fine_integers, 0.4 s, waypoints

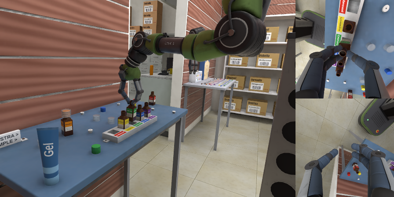R 501 -375 998, -5 5 -100, -70 71 7, 33, tips 0 -25 146, 12 24 146, -12 24 146. L 421 230 905, -7 -3 -100, 94 33 -8, 5, tips 0 11 143, 12 -14 146, -12 -9 145. Base. Camera -155 765 1091, 66 -72 -22, -73 -68 4
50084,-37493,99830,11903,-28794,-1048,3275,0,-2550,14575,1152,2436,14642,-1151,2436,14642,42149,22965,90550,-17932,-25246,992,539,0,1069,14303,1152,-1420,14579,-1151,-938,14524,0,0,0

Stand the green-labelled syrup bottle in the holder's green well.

50086,-37516,99814,11902,-28791,-1046,3297,0,-2576,14581,1151,2473,14651,-1152,2473,14651,42219,22791,90174,-18610,-24398,1365,0,0,-1041,13197,1151,961,13395,-1152,758,13722,-10,-1,0
